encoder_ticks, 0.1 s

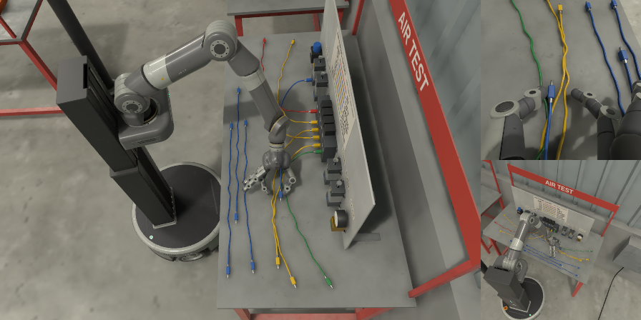R joints 3 57 -17 103 139 -40 61, 507 -329 31, -18 -63 -75, -96 28 0, 44, tips 0 -37 177, 30 125 157, 0 29 178, -30 130 151. Torso joints 870. Base. Camera 342 -923 1368, 3 50 -87, 97 -21 -8
2085,2701,1855,3222,3625,1587,2738,44,0,-37,177,30,125,157,0,29,178,-30,130,151,870,0,0,2048

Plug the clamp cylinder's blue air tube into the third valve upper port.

2087,2697,1856,3221,3628,1583,2736,40,0,-32,176,30,125,156,0,30,178,-30,126,155,871,0,0,2048
